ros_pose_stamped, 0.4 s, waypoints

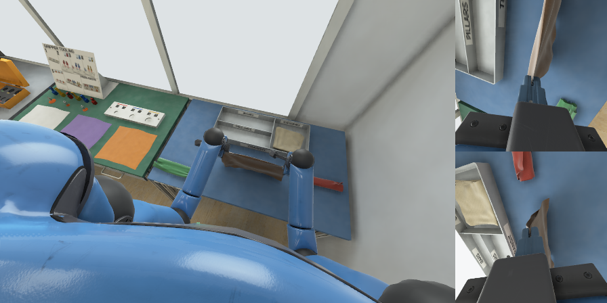R 507 -140 167, 33 0 -94, -94 0 -33, 3. L 506 173 169, 34 -1 -94, -94 -1 -34, 3. Base. Camera 94 20 898, 49 15 -86, 29 -96 0
right_pose: {position: {x: 0.5067, y: -0.1404, z: 0.1675}, orientation: {x: -0.698, y: 0.696, z: -0.118, w: 0.119}}
right_gripper: {position: 0.0026}
left_pose: {position: {x: 0.5058, y: 0.1727, z: 0.1695}, orientation: {x: -0.699, y: 0.695, z: -0.123, w: 0.118}}
left_gripper: {position: 0.0026}
base: {forward: 0.0000, left: 0.0000, turn_left: 0.000}

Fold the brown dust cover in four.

right_pose: {position: {x: 0.5400, y: -0.1410, z: 0.1950}, orientation: {x: -0.688, y: 0.684, z: -0.173, w: 0.171}}
right_gripper: {position: 0.0000}
left_pose: {position: {x: 0.5390, y: 0.1729, z: 0.1961}, orientation: {x: -0.687, y: 0.685, z: -0.173, w: 0.172}}
left_gripper: {position: 0.0021}
